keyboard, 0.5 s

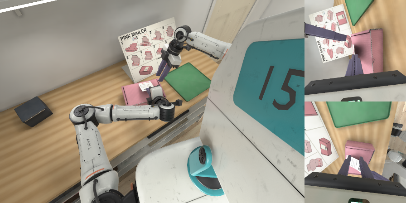R 60 595 555, -33 94 -11, 31 -1 -95, 34. L 1 612 470, -26 53 80, 17 85 -50, 0. Base. Camera 744, 2 84 54, 100 -3 0

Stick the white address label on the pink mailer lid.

R> a39 f15 s10 L> d4 f31 s11 x1
